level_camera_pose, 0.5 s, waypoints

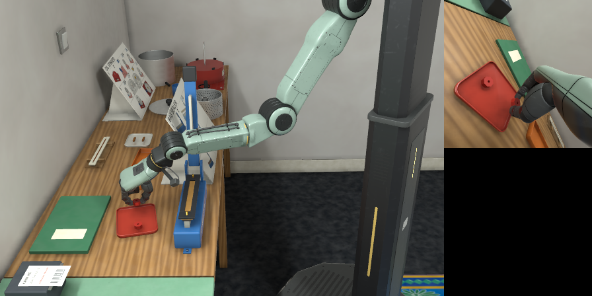R -315 885 1348, -12 93 36, -97 -4 -24, 8, tips 20 37 149, 21 75 150, 9 54 76, -14 51 67. Base. Camera 941, -2 46 89, 100 4 0
R421721587488593536403496476008t500500500i500500500m500500500r500500500 B500500500

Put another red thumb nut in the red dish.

R421729587487593535403496475000t502519494i503480493m500499501
